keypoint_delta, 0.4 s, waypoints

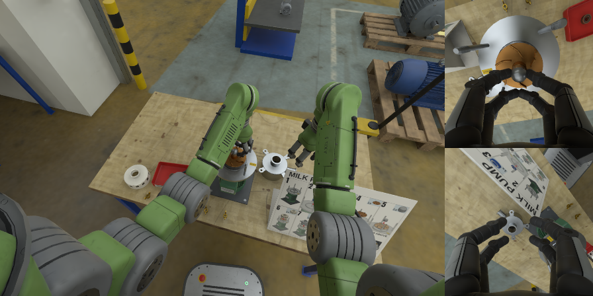R 271 597 368, 0 100 0, -88 0 -48, 36, tips 18 -26 147, 18 26 147, -18 26 147, -18 -26 146. L 55 660 444, 0 100 0, -86 0 51, 18, tips 18 17 146, 18 -18 146, -18 -5 142, -18 6 142. Base. Head 6 56. Camera 1662, 0 83 56, 100 0 0

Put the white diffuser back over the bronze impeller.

R500500500504500502496500498t500500500i500500500m500500500r500501500 L509500486531499503468500495t500483492i500527488m500513494r500487493 B500500500
